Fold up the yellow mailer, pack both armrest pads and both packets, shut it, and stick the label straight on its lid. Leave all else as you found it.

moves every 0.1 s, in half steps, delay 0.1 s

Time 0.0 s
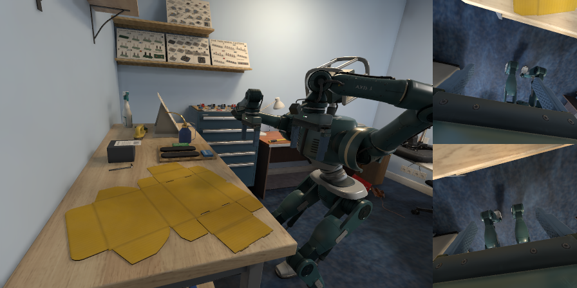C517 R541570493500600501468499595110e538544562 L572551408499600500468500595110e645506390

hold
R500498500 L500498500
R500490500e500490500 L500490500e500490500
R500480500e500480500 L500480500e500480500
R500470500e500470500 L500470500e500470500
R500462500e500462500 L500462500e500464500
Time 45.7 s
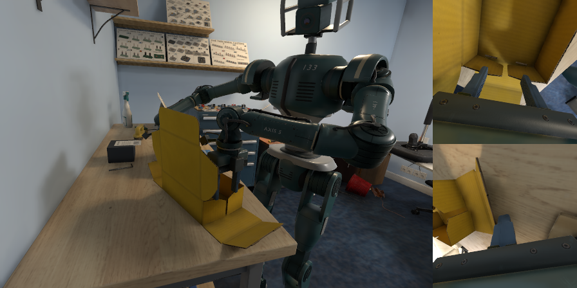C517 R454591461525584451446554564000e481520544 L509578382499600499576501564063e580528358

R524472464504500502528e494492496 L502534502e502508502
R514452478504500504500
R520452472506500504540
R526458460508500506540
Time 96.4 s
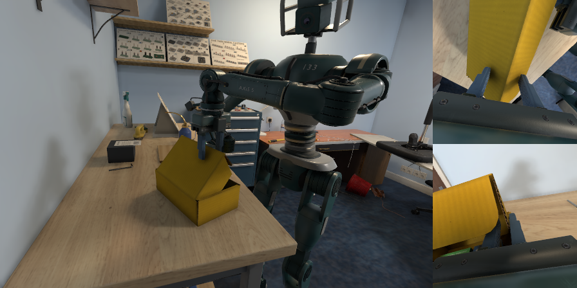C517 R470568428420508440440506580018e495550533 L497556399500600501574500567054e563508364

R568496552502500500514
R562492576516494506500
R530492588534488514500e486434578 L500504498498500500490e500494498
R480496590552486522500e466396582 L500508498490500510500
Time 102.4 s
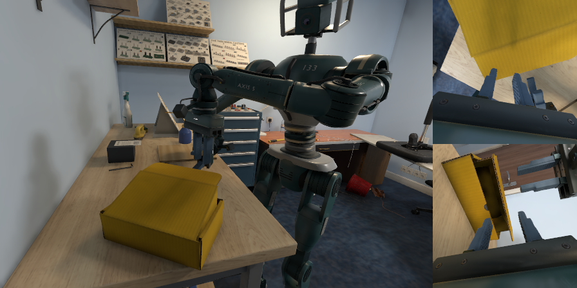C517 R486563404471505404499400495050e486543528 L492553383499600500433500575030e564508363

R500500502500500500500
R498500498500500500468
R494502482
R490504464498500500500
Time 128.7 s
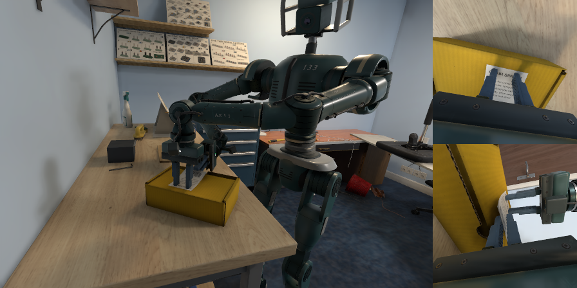C517 R487573409467524409493403477008e476529521 L478576388500600499406500533029e552517381

R506498522
R512494544
R506490556502498500500e502474550
R490484554504494500500
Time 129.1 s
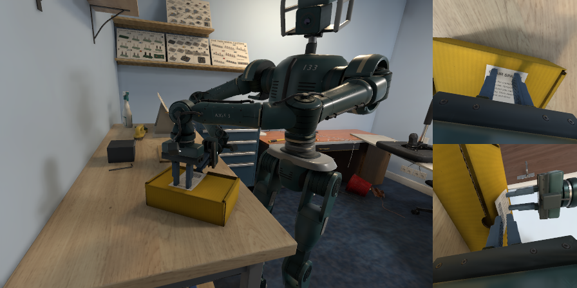C517 R489572416467524409493403477008e476528525 L478576388500600499406500533029e552517381

R450474544510486498500 L502504506
R414466536514476498500 L504494514
R408466530516472498500 L510492528e502496490
R424474528516472498500 L514494538
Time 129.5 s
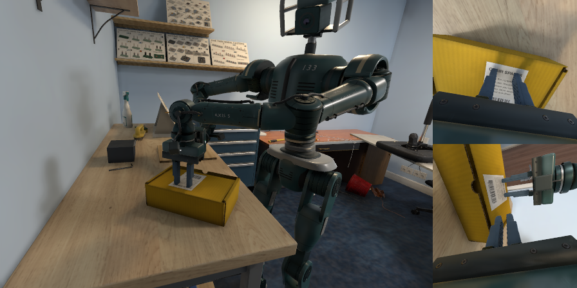C517 R477566425479531407495405469008e477515540 L479576390500600500405500533030e553517380

R432480528516474498500 L516502540
R422482532520470498500 L510512528
R410480536526464496540 L504520510
R432482528520472496540 L500518502
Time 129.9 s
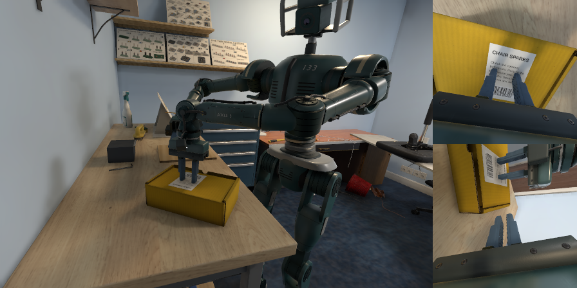C517 R460562432500544410502410456009e480511548 L481577397500600500405500533030e554518379

R470488510508486498540
R496500500502496498540
R500502498500500500540
R500502498500500500540
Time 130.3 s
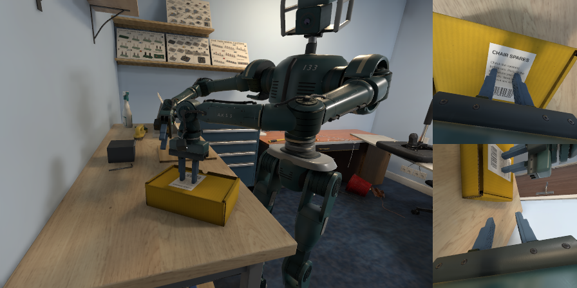C517 R454559434509550414506413451044e479511546 L481577397500600499405500533030e554518379

R498502498500500500540
R498502498500500500540
R498502500500500500540
R500502500500500500534
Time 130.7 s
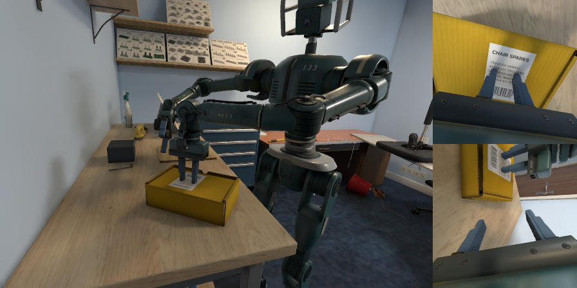C517 R454559434509550414506413451080e479511546 L481577397500600499405500533030e554518379

hold
hold
hold
hold
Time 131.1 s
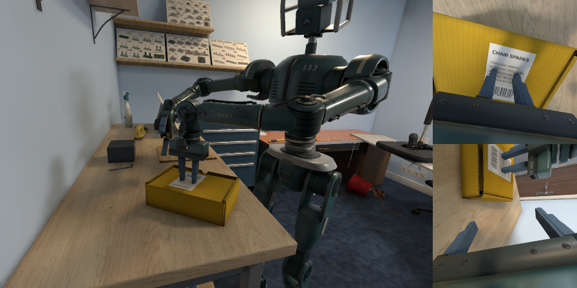C517 R454560434509550414506413451109e479511546 L481577397500600499405500533030e554518379

hold
L502508506
L504494514
L510490534
L518494552
L518508548
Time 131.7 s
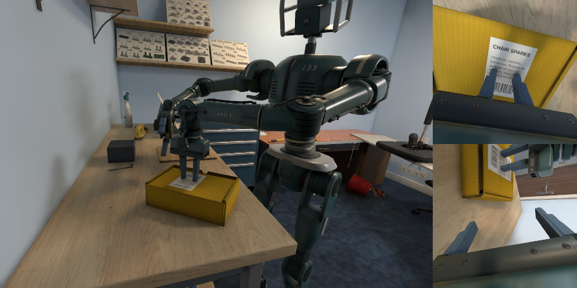C517 R454560434509550414506413451109e479511546 L482576400500600500405500533030e554519379

L508520522
L502520504
hold
hold
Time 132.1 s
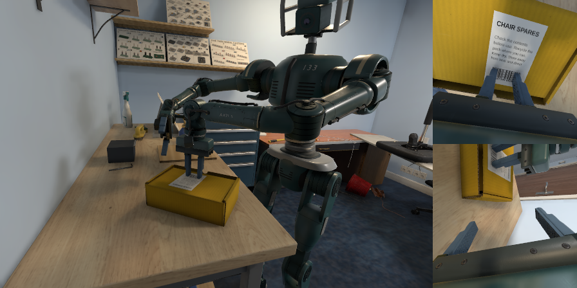C517 R454559434509550414506413451109e480511546 L484577407499600500405500533030e554520380

hold
hold
R498502498
hold
R498502498
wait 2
L506468496502500498540
L516424492502500498540e508462470
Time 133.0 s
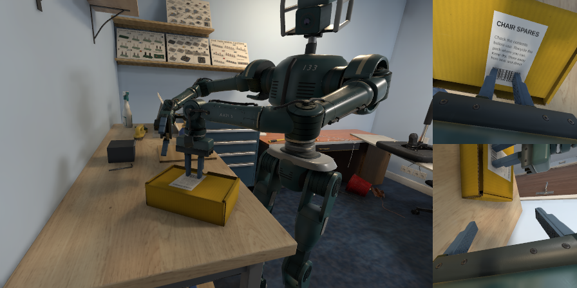C517 R454560434509550414506413451109e479511546 L484577407500600499405500533030e554521380

L542408480500500502540
L572422470500500500540
L588430464500500500540
L590432462500500498540e562472430
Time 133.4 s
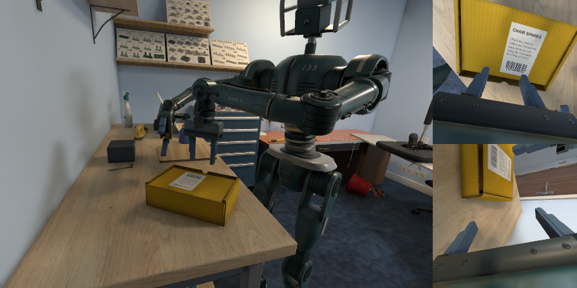C517 R454560434509550414506413451109e479511546 L493561403499600500405500532062e560514369

L592434464500500498539e566446430
L586438468e566436438
L556462478e540458466
hold
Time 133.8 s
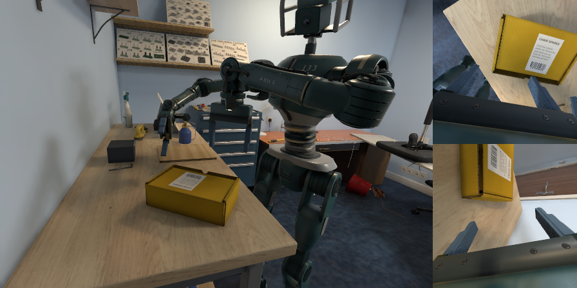C517 R454560434509550414506413451109e479511546 L512546396499600500405499532098e574505355

hold
hold
hold
hold
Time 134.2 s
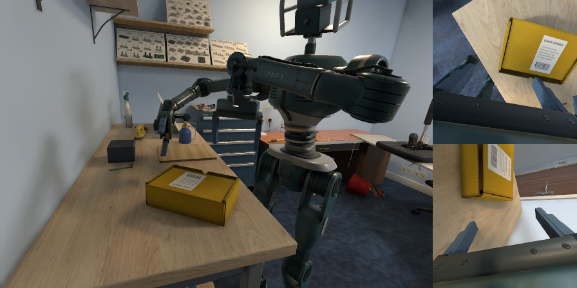C517 R453560434509550414506413451109e479511546 L515545395500600500405500532110e576503353

L500500500
hold
hold
hold
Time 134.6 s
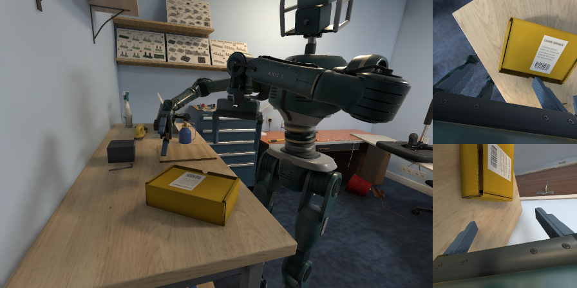C517 R454560434509550414506413451109e479511546 L515545395500600500405500532110e576503353

L500500500
hold
hold
hold
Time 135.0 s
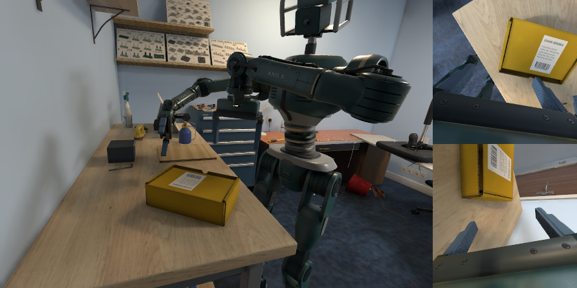C517 R454560434509550414506413451109e479511546 L515545395500600500405500532110e576503353

done
